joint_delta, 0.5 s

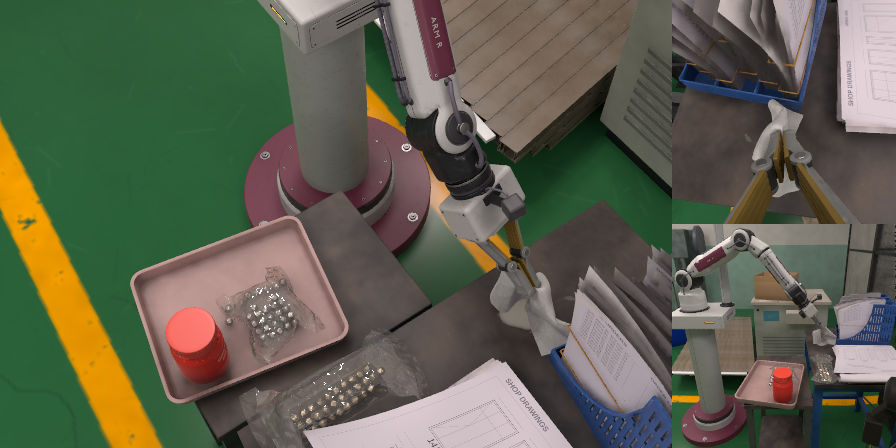R joints -77 55 84 -109 -17 -93, 113 742 98, -15 59 -79, 97 26 1, 2. Camera 613 1122 1233, -25 -46 -85, -84 54 -5

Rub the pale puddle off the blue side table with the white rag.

R500548487614508381498
